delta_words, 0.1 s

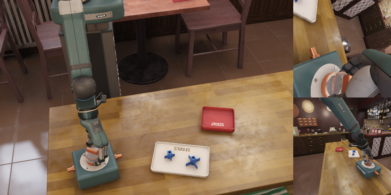R -216 920 753, -31 95 -9, 59 12 -80, 47, tips 16 15 125, 20 77 124, 4 76 126. Camera 1813, -3 66 75, 100 4 0

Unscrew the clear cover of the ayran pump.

R left 1 down 1 tipaway 1 tipleft 1 open 1t500498500i500502500m500502500
